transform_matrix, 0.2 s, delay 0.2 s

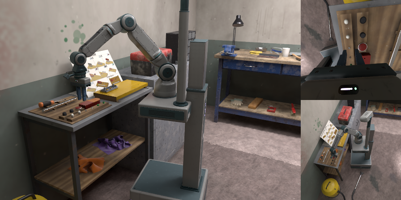R 439 386 954, 0 -1 -100, 98 -21 0, 26. Base. Camera -361 1606 1433, 29 -90 -33, -95 -31 0
matrix: 0.213 0.977 -0.004 0.439 0.977 -0.213 -0.007 0.386 -0.007 -0.003 -1.000 0.954; gripper: 0.026
base: 0.000 0.000 0.000

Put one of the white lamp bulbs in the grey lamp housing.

matrix: 0.212 0.977 -0.004 0.439 0.977 -0.212 -0.003 0.423 -0.004 -0.003 -1.000 0.925
